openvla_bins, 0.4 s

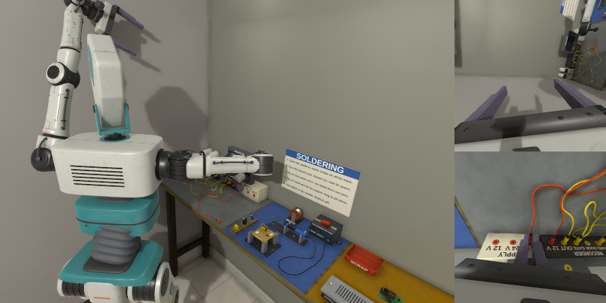R 71 219 1359, 23 68 70, -66 -42 63, 10. L -416 -518 1079, 65 24 72, -15 97 -19, 128. Base. Camera 1516, 4 -94 -34

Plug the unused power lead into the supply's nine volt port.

141 125 139 128 128 128 0 128 128 128 128 128 128 255 128 128 128
